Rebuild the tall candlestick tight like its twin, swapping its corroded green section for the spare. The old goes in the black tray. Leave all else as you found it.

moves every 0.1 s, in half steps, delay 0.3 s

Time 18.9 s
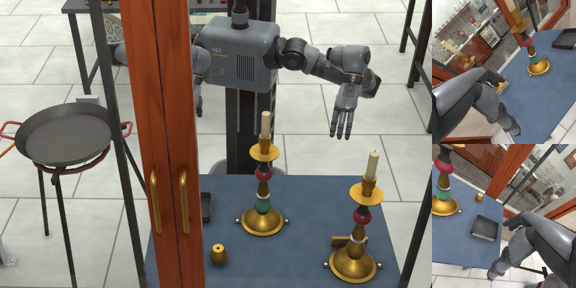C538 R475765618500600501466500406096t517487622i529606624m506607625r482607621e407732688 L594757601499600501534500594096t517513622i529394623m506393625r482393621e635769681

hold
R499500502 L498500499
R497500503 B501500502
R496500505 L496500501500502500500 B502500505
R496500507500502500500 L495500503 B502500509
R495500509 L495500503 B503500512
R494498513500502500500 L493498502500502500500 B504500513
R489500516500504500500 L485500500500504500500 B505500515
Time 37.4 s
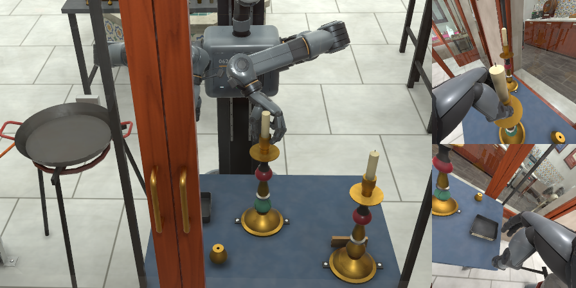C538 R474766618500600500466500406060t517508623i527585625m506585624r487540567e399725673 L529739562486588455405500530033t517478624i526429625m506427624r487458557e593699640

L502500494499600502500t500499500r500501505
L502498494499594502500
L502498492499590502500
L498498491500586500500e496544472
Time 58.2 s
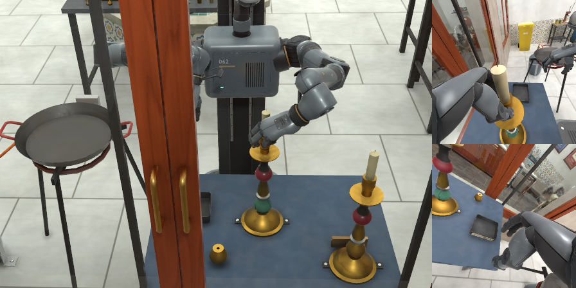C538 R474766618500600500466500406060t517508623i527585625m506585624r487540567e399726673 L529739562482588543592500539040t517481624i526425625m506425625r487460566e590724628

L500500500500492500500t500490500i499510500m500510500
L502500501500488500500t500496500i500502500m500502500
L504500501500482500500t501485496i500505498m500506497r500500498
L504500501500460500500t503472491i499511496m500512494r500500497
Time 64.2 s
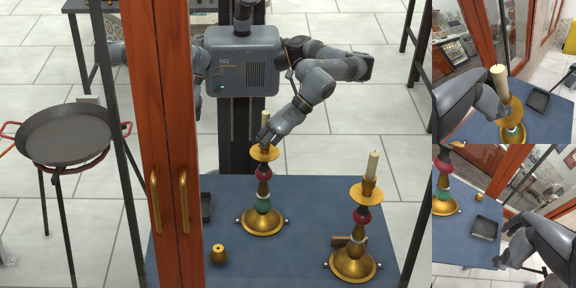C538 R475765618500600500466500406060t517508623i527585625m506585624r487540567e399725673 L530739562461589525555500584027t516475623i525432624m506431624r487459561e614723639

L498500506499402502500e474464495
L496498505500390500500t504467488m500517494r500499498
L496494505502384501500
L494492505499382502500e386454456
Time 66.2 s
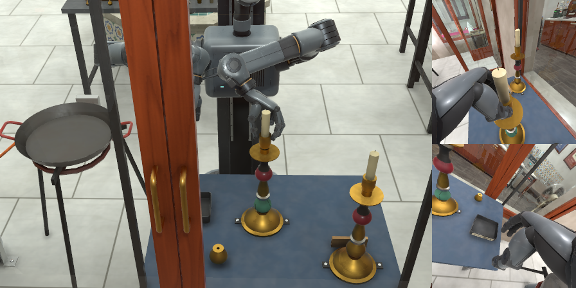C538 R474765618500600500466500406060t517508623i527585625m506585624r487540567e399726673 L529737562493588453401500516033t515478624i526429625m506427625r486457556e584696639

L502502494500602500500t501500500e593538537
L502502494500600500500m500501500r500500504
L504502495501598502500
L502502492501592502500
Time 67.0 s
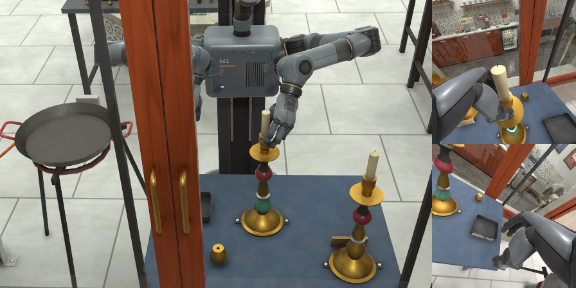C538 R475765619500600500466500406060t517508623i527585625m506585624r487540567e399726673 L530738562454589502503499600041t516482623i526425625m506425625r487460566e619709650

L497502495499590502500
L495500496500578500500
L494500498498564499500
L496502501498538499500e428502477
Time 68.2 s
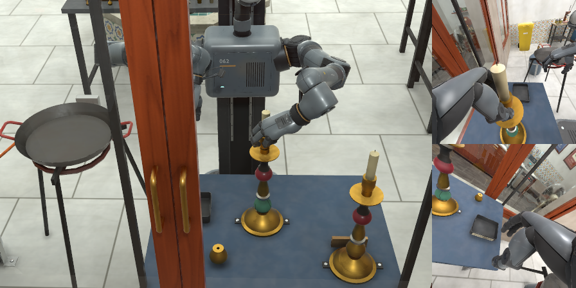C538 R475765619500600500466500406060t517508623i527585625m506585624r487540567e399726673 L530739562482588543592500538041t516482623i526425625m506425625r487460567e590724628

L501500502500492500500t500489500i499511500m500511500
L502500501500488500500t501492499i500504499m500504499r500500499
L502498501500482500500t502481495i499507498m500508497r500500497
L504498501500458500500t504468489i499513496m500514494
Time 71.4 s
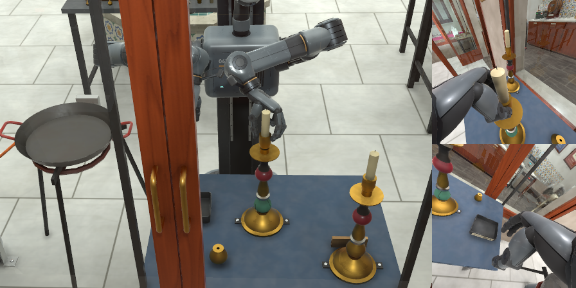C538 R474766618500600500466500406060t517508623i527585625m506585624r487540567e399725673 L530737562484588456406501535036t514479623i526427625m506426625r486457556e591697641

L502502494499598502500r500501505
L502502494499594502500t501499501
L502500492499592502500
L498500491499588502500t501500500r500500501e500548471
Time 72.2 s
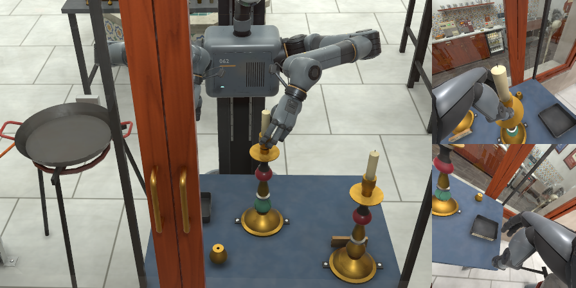C538 R475765619500600500466500406060t517508623i527585625m506585624r487540567e399726673 L530738562454589506514500599040t516481624i526425625m506425625r487459566e619712648

L495500496500576500500
L496500499500560500500e391508458
L500502500500532500500
hold
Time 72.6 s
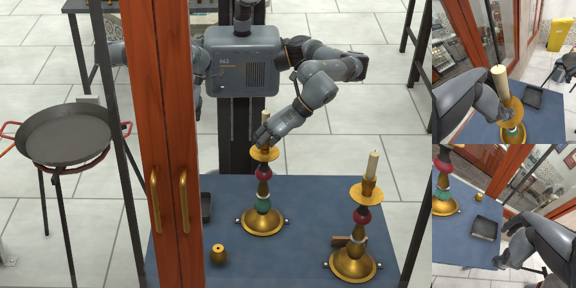C538 R475765618500600500466500406060t517508623i527585625m506585624r487540567e399726673 L530738562471588537578500563040t517482623i526425625m506425625r487459567e604723633

hold
L502498501
hold
hold
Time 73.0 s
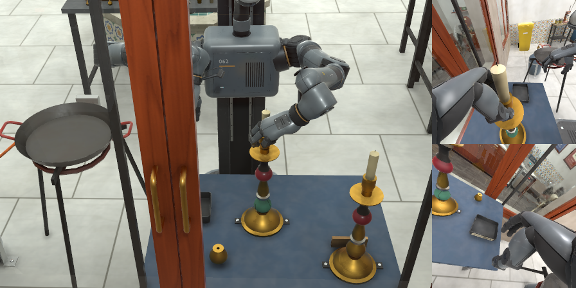C538 R474766618500600500466500406060t517508623i527585625m506585624r487540567e399726673 L530739562482588544592500538040t517482623i526425625m506425625r487459567e590724628

L498500499
hold
hold
hold
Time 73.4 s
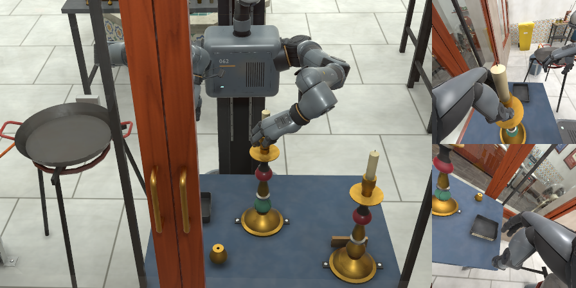C538 R474765618500600500466500406060t517508623i527585625m506585624r487540567e399726673 L530739562482588543592500539040t517482623i526425625m506425625r487459567e590724628

L500500500500496500500t500496500i500504500m500505500
L500500500500492500500t500490500i499510500m500510500
L502500501500490500500t500496500i500502500m500502500
L502498501500482500500t501486497i500505499m500504498r500500498
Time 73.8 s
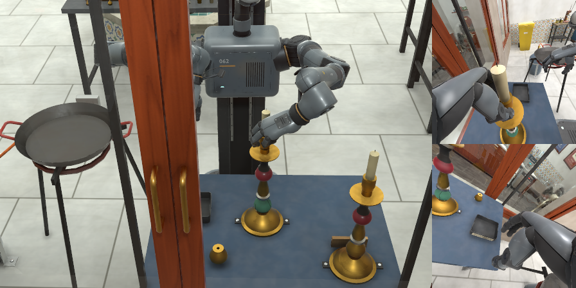C538 R474765618500600500466500406060t517508623i527585625m506585624r487540567e399726673 L530739562482588543592500539040t517482623i526425625m506425625r487459567e590724628

L502500501500458500500t503474492i499510497m500511495r500500497
L503500503500436500500t504466487i499515495m500515493r500500497
L503498505499424502500t504467488m500513495r500500497
L503498505499416502500t504465487i499518494m500516494r500500497e586466562
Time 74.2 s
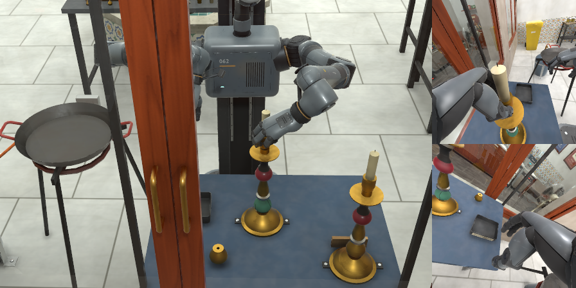C538 R474765618500600500466500406060t517508623i527585625m506585624r487540567e399726673 L530739562477588541586499550030t516477623i526431624m506431624r487459566e595725629

L500498506499412502500i499517495r500500497
L500500506499410502500r500500497
L498500506501410502500t505466487
L496500505502408501500r500499497
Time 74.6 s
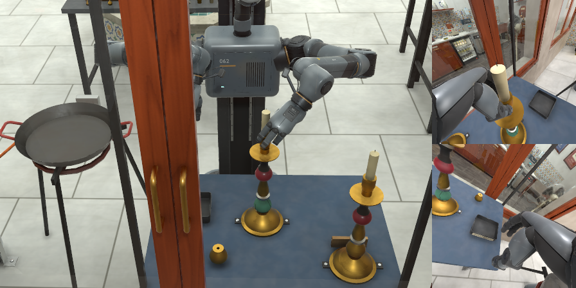C538 R475765619500600500466500406060t517508623i527585625m506585624r487540567e399726673 L530738562460589524552500586028t516475623i526431624m506432623r487459562e615723640

L496498507502400501500
L494496507500390500500e437460471
L493494504500382500500t506466487r500499499e404454458
L491492504500380500500e376452454
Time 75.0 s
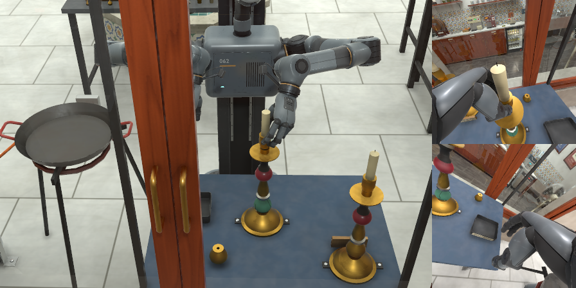C538 R475765619500600500466500406060t517508623i527585625m506585624r487540567e399726673 L530738562455589490478500598027t516475623i526431624m506431624r487459558e619715646

L491490502500380500500e357456461
L489490501501382498500e341448481
L491492502501422498500e382460499
L495492503499468498500e446482505
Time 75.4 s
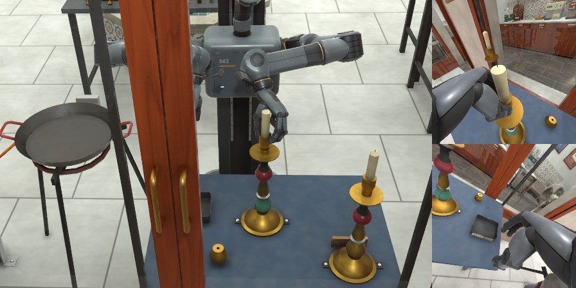C538 R475765619500600500466500406060t517508623i527585625m506585624r487540567e399726673 L530738562477588459412499547027t516475623i525431624m506431624r486458557e602707639

L501496502500492500500t506467488m500516495
hold
Rt500503500i500499500m500498500 Lt505468489i499516495m500514495
Rt500506500i500496500m500495500 L496492501500504500500t504472491i499514496m500512496e498488506
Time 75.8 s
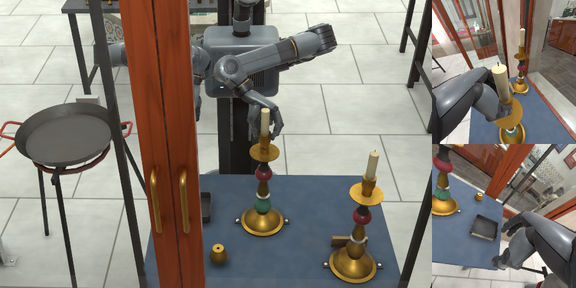C538 R474765619500600500466500406060t517508623i527585625m506585624r487540567e399726673 L529736562499588453400500502027t516475623i526431624m506431624r486458557e579699637

Rt500506500 L498478501500508500500t504475492i499513496m500511496e503482511
Rt500505500i500496500m500495500 L502470501500514500500t503477493i499512497m500510497e513484512
Rt500501500i500499500m500499500 L504472499500520500500t503478494
Rt500506500i500496500m500497500r500500499 L508474494500522500500t502479494i499511497m500509497
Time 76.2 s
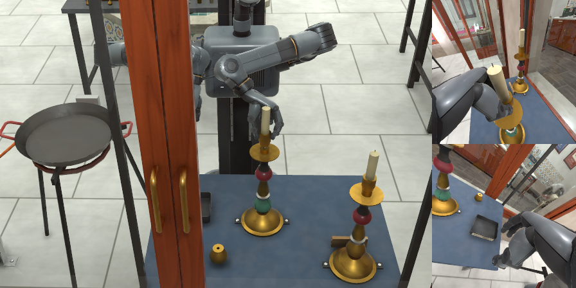C538 R474765618500600500466500406054t517512623i527583625m506582624r487540567e399726673 L529735562498588453400500504028t517475623i526431624m506432624r486458557e579698637

Rt500499500i500499500m500499500r500499500 L509478490500522500500
Rt500506499i500496499m500496499r500500499 L513482483500524500500t502480494
Rt500499500i500499500m500500501r500500501 L518486474500528500500t502480495
R509494490m500501500 L527490464500534500500t502481495
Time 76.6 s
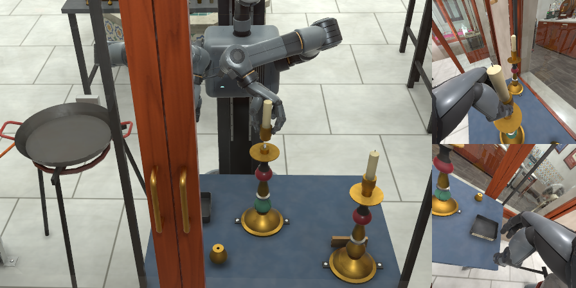C538 R474765618500600500466500406047t517516623i527580625m506579624r487540567e399725673 L530730562492588453401500516028t517476623i526431624m506431624r486458557e583696640

R519486476 L532498455500536500500m500508497
R530478461 L535506450500536500500i499510498
R539470451t500499500 L535514450500538500500e546518507
R543466444 L529528456499538502500e544520507
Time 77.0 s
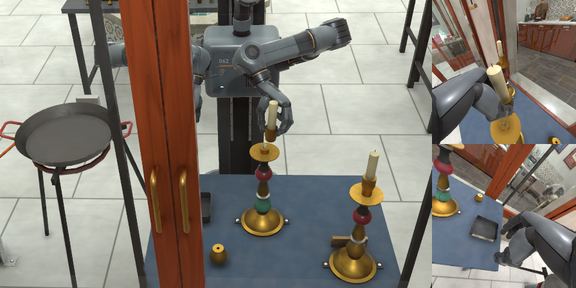C538 R476765617500600500466500406044t517517623i526578625m506578625r487540567e400726672 L534727555482588457408500540028t517476623i526431624m506432624r486458557e591697641

R546464441500502500500e551488433 L525542464498538501500
R549464439e552474444 L521560471498536499500
R549462437e554474449 L517578476500536500500
R549462437498500499500e555476455 L514590481499538502500
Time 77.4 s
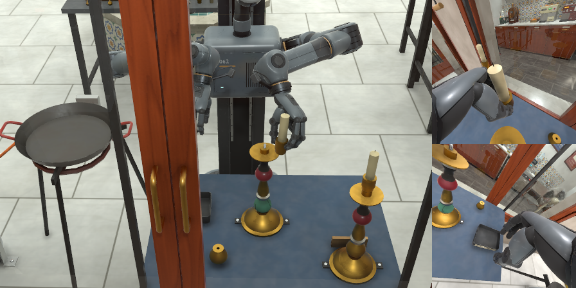C538 R484758606500600501466501406046t517516623i526578625m506578624r487540567e407727657 L540732545470588464423500564028t517476623i526431625m506431624r486458557e600701642

R549462439e556466464 L511594482499538502500
R549462439e558470467 L511594484500536500500
R549462439 L511592484500536500500
R548464437498502499500 L511596484499538502500
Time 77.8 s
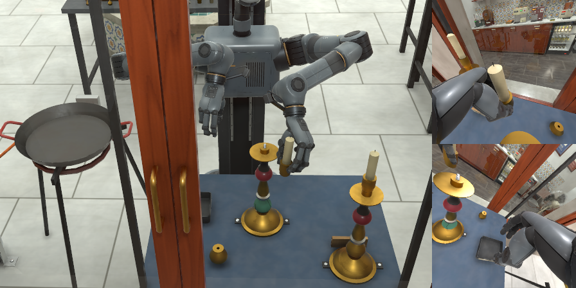C538 R495750592500600501465501406046t517516623i526578625m506578624r487540567e419722646 L544749540461588474444500583028t517476623i526431625m506431624r486458557e610709642

R549466437 L511596482499538502500
R550474444 L511596482500536500500e501540488
R547484453 L509594482500536500500e492540483
R544494463 L509596484500536500500e487544480
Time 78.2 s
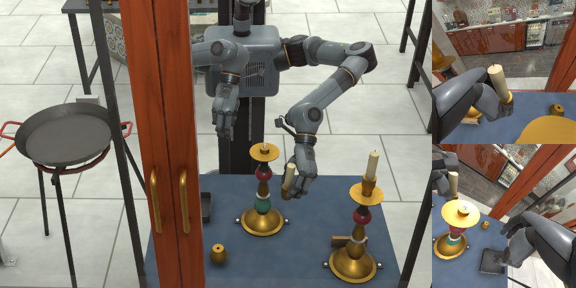C538 R504743580499600501464500407046t517516623i526578625m506578624r487540567e433716638 L545767537456588484466500594028t517476623i526431625m506431624r486458557e615719641

R544504469499500498500 L509600484500534500500
R545512475 L508602486498528499500
R543518479 L508604488498522499500
R540520483 L504592493500514500500
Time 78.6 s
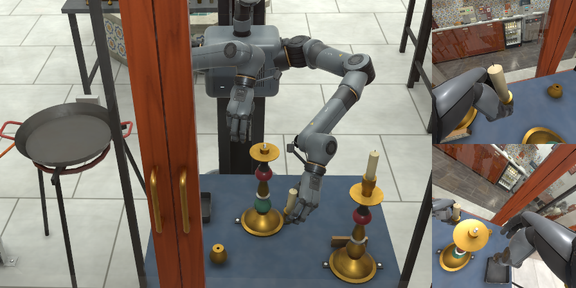C538 R515739569499600501464500407046t517516623i526578625m506578624r487540567e447714634 L548789534453588497493500600028t517476623i526431625m506431624r486458557e614728637

R540522485 L501576498t501481495
R535520487 L500552500e487526494
R530516490 L500534500498500499500e489510495
R518508495 L502516501e495504496
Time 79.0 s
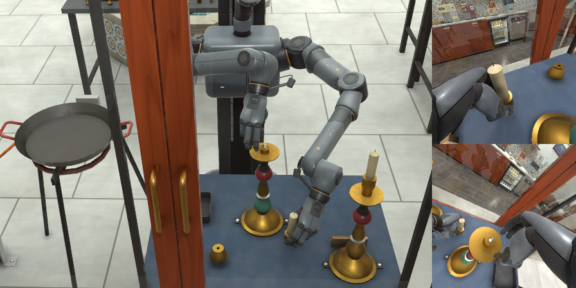C538 R524743564500600500464500407046t517516623i526578625m506578624r487540567e457715631 L549811532453588505510500599028t517476623i526431625m506431624r486458557e609743633

Le500502500
hold
hold
hold
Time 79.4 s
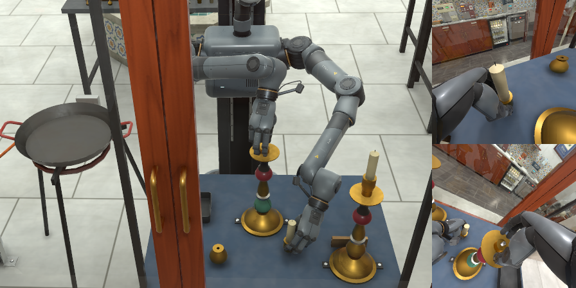C538 R530747562500600500464500407046t517516623i526578625m506578624r487540567e463716630 L549819531453588505511501599028t517476623i526431625m506431624r486458557e607746632

hold
R501508498t500503500i500497500m500497500
R501516496t500505500m500498500r500500499
R501516496t500502500
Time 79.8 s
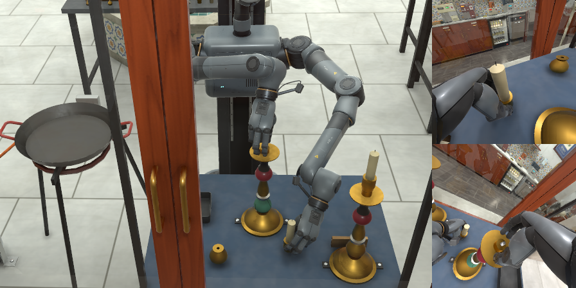C538 R530746562500600500464500407046t517516623i526578625m506578624r487540567e463716630 L549819532453588505511501599028t517476623i526431625m506431624r486458557e607746632

R501512498t500504500i500497500m500498500
Rt500499500i500500499m500499500
hold
Ri500501500
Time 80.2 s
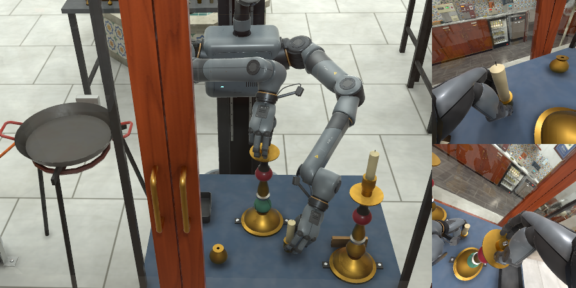C538 R530749562500600500464500407040t517519623i526575625m506576624r487540566e463717630 L549819532453588505511501599028t517476623i526431625m506431624r486458557e607746632

hold
Rt500502500i500499500m500498500 Lt501486497i499508498m500506499
R501504498t500508500i499493500m500492500 L500502500t500495499i500503499m500502499
R499502498t500511500i499489500m500489500 L500500500t500501500i500499500m500499500
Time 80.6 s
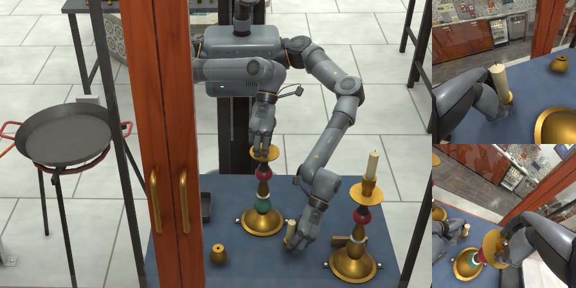C538 R530749562500600500464500407040t517519623i526575624m506575624r487540566e463717630 L549819532453588505511501599028t517476623i526431625m506431624r486458557e607746632

Rt500511500i499489500m500489500 L500498500t500501500i500499500m500499500
R499502498t500502500i500498500m500500501 Lt500502500i500498500m500498500
Rt501504498m500501499r500500499 L500496500t500502500i500498500m500498500
Rt501509497i500499499m500498498r500500497 L501494498t500505500i501495500m500495500r500501502
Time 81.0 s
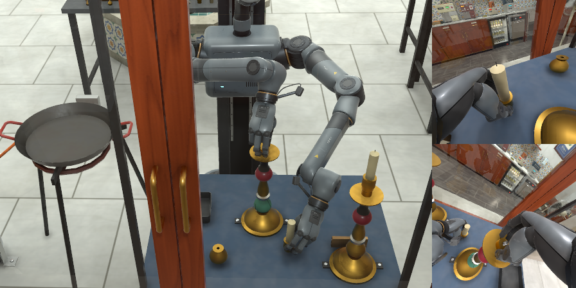C538 R530749562500600500464500407025t517525624i525567625m506566624r487540566e463717630 L549819532453588505511500599031t517477623i526429625m506430624r486458557e607746632

Rt501512497i500497499m500496498 Lt500510500i501490500m500490500r500501505
Rr500500497 L501496498t500513500i501488500m500487500r500501505
R499500498t501512497i500496499m500495498r500500497 L515490498i501491500r500501506
R499496498m500494498r500500497 L532484497r500501505
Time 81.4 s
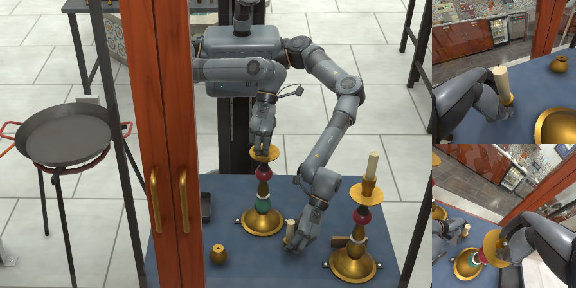C538 R531749562500600500464500407022t517527623i525565624m506566624r487540564e463717630 L549818532453588505511500599040t517481623i526425625m506426624r487458558e608746632

R499480498r500500497 L545480496
R499458498r500500497 L549476496r500500502
R498436499 L548466501501498498500
R494426498r500501498 L537460509502496494500
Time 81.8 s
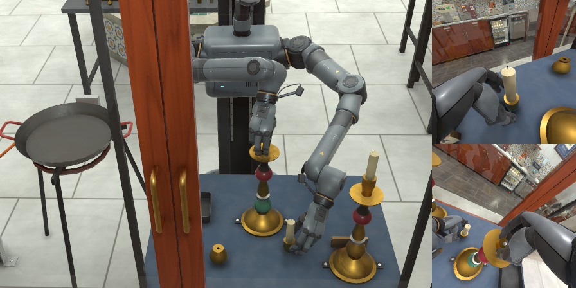C538 R531749562500600500464500407021t517527623i525564624m506565624r487540561e463717630 L554815531453588505511500599062t516493623i527414625m506415624r487460565e609746633

R481434494 L522448517500494492500
R462448489 L507438525501492490500e525438522
R431468480r500501499 L492432535502490486500
R408490473 L479430542503488484500
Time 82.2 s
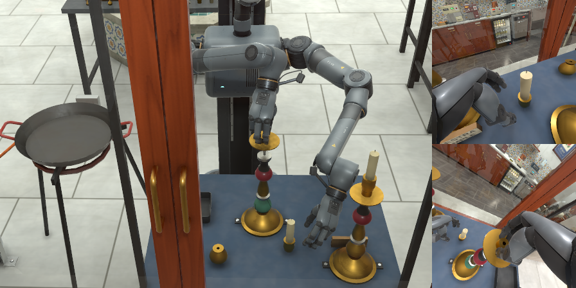C538 R530736561500600500464500407020t517528623i525564624m506565624r487541558e466712632 L563808532455589504508500600062t516493623i527414625m506414624r487460566e615743636

R397512468 L475428545503486484500
R403532468 L475428543502486486500
R418558474 L477428543502486486500
R437580480 L475428543503486484500
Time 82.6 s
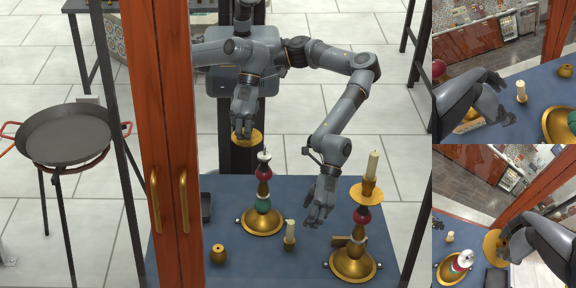C538 R514731556500600500464500407020t517528623i525564624m506565624r487542557e459710633 L562793540465594502500498600062t516493623i527414625m506414624r487460566e620729642

R451594484 L475426543504486485500e492454512
R458598486 L475426543504488485500e488452511
R462600487 L475428543503488484500
R462600487e466550503 L475428543503488484500
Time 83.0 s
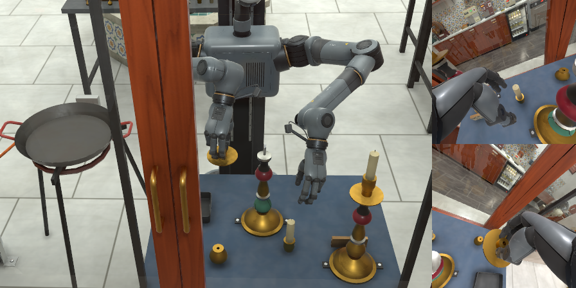C538 R499742551500600500464500407020t517528623i525564624m506565624r487542557e444717634 L557779548474597499490498599062t516493623i527414625m506414624r487460566e621720646

R462600489e470552502 L475428543503488484500
R460602488 L473428542504486485500
R462600487 L469436537504488485500
R460600486 L462448531504490487500
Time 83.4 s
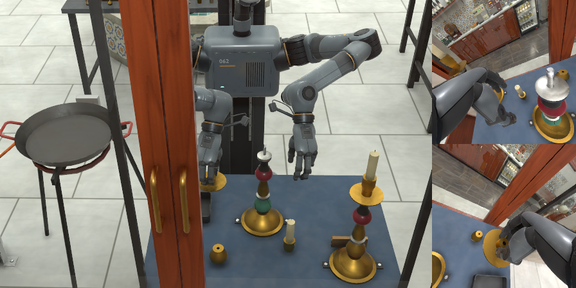C538 R489767548500600500464500407020t517528623i525564624m506565624r487542557e435727634 L552761558487599498479499598062t516493623i527414625m506414624r487460566e619711649

R462600487 L458470517503492490500
R464606487 L455488506502494494500
R474604490 L455504497501498496500e458488479
R481604494 L457514492501498498500
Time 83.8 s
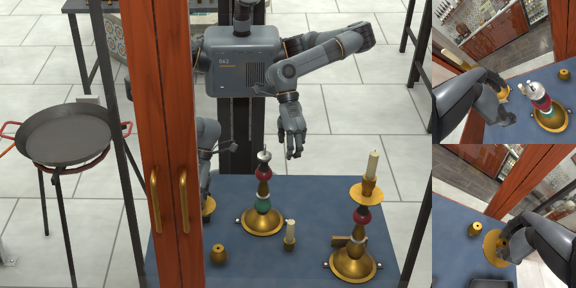C538 R481789545500600500464500407020t517528623i525564624m506565624r487542557e430737635 L545749565497600500470500595062t516493623i527414625m506414624r487460566e613703648

R488590497 L457520490
R494574498 L462522489500500500500
R500550500 L466518488
R500532500499502502500 L474514490
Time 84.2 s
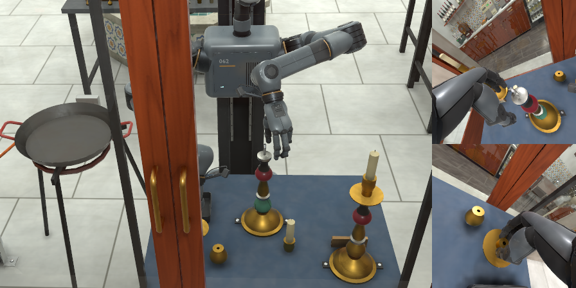C538 R475812543500600500464501407020t517528623i525564624m506565624r487542557e429746636 L536750564500600500467500595062t516493623i527414625m506414624r487460566e604701644

R502512501 L485508496
hold
R499504502500500500500
Rt500511498r500501500
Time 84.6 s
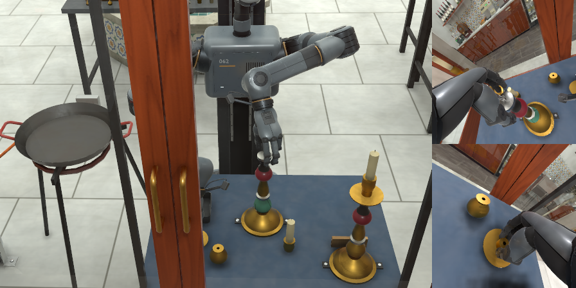C538 R475822543500600500464500407020t517528623i525564624m506565624r487542557e431751636 L529754562500600500468500595062t516493623i527414625m506414624r487460566e597703639

hold
hold
hold
hold
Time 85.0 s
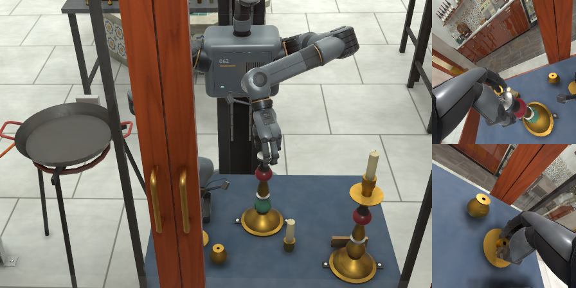C538 R475822543500600500464500407020t517528623i525564624m506566624r487542556e431751636 L529754562500600500468500595062t516493623i527414625m506414624r487460566e597703639

hold
L502500501
hold
hold
hold
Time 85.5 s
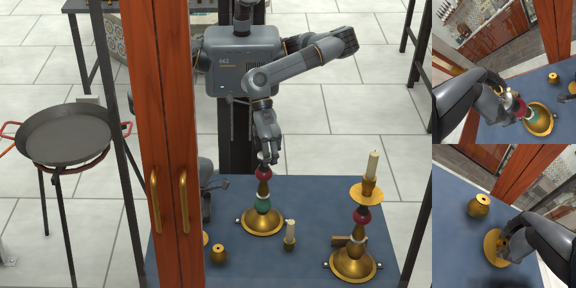C538 R475821543500600500464500407020t516528623i525565624m506566624r486543557e431751636 L529754562500600500468500595062t516493623i527414625m506414624r487460566e597703639

Lt500494500i500505500m500505500
Lt500488500i499511500m500511500
L501500498t500488500i499511500m500512500
Lt500489500i499511500m500511500
Lt500497500i499506500m500505500
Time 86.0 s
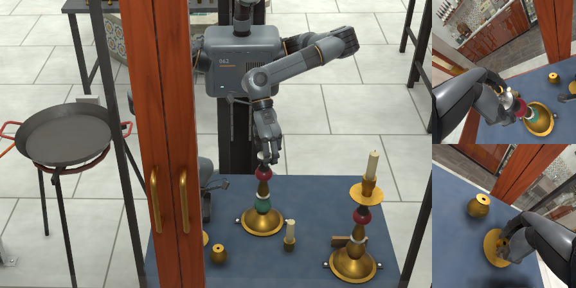C538 R475821543500600500464500407020t516528623i525565624m506566624r486543557e431751636 L529754562500600500468500595060t516492623i527415625m506415624r487460566e597703639

Lt501500500i500501500m500501500
Lt501493499i500503499m500503499r500500498
Lt501489498i500504498m500504498r500500497
Li500504499r500500497
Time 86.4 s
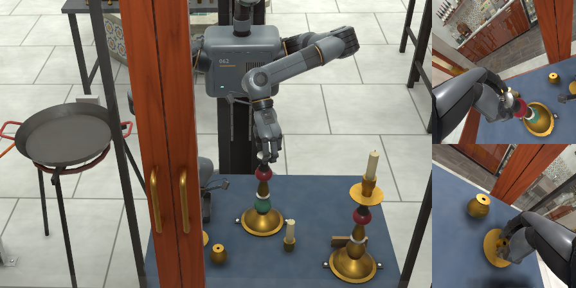C538 R475821543500600500464500407020t516528623i525565624m506566624r486543557e431751636 L529754562500600500468500595039t516483624i526427625m506427625r487460566e597703639

Lt500489498i499507499m500506498r500500497
Lr500500497
Lr500500497
Lm500506499r500500497
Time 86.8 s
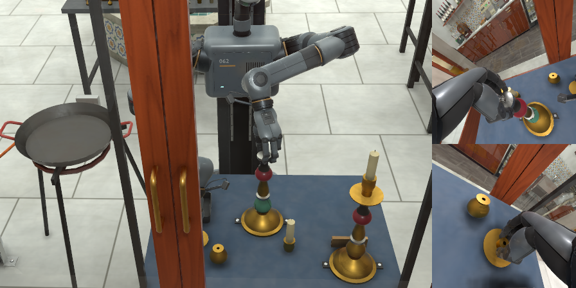C538 R475821543500600500464500407020t516528623i525565624m506566624r486543557e431751636 L529754562500600500468500595038t517481623i526427624m506427624r487459563e597703639

hold
Li500506499r500499497
hold
hold
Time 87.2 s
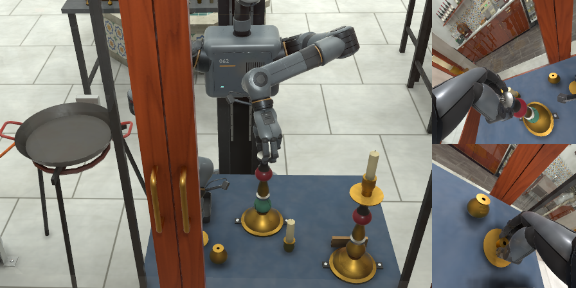C538 R475821543500600500464500407020t516528623i525565624m506566624r486543557e431751636 L529754562500600500468500595037t516481623i526428625m506427624r487459559e597703639

Lr500499499
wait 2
Rt501505499i500498500m500496499 L500480500
R500502500t499500500i500499500m500499500 L500458500
R499500502t500499500i500501500m500501500 L500436500
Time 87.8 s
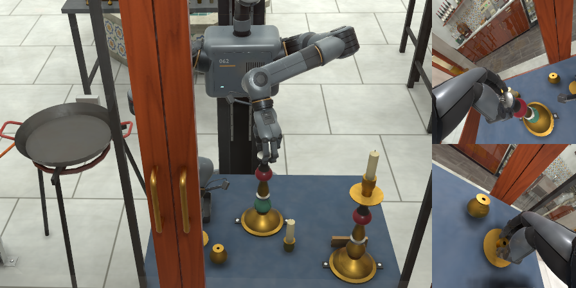C538 R475821543500600500464500407020t516528623i525565624m506566624r486543557e431751636 L529754562500600500468500595037t516481623i526428625m506427624r486458556e597703639

Rt500499500i500502500m500502500 L500424500e488474513
R498498501t500498500i500503500m500502500 L506426502t501487498m500507498e490474514
R500492500t500497500i500503500m500503500 L513436506t501485498i500507499e500480515
R500474500t500491500i501509500m500508500r500499504 L540458512t501484497i499508499m500508498e529488521
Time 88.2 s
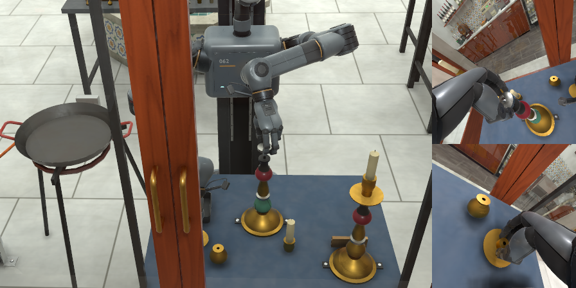C538 R475821543500600500464500407023t516527623i525566624m506567624r486543557e431751636 L529744562500600500468500595037t516481623i526428625m506427624r486458556e597701640

R503454503499500498500t500486500i501513500m500513500r500499505 L570480518e556496531
R517434513497500495500i501511500r500499505 L589504524500502500500
R529420523496500491500r500499505 L591526524500506500500
R539414530494500486500t501498500i500503500r500499505 L572558519500510500500t501489499i500506499m500506499r500499500
